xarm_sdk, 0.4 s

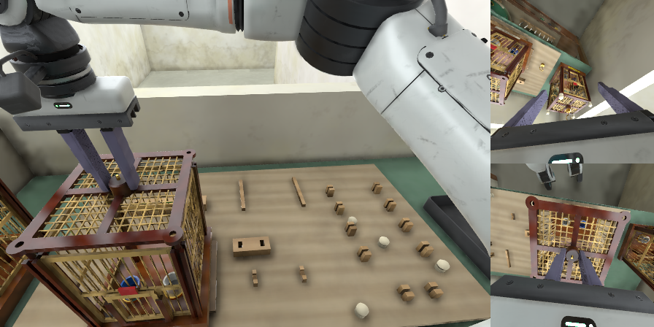R 496 32 335, 10 -4 -99, 34 94 0, 33. L 340 382 430, 47 18 -87, -35 94 0, 128. Base. Head -25 37. Camera 149 -37 587, 72 -34 -60, -42 -91 0
right.set_servo_cartesian([496.5, 32.1, 335.0, -179.8, 6.1, 159.9])
right.set_gripper_position(219)
left.set_servo_cartesian([340.0, 382.5, 429.7, 179.9, 30.1, -159.7])
left.set_gripper_position(850)
base.move(0.0, 0.0, 0.0)
head.move(-24.9, 37.1)

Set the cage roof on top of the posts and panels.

right.set_servo_cartesian([496.3, 30.7, 325.0, -179.7, 6.1, 159.8])
right.set_gripper_position(0)
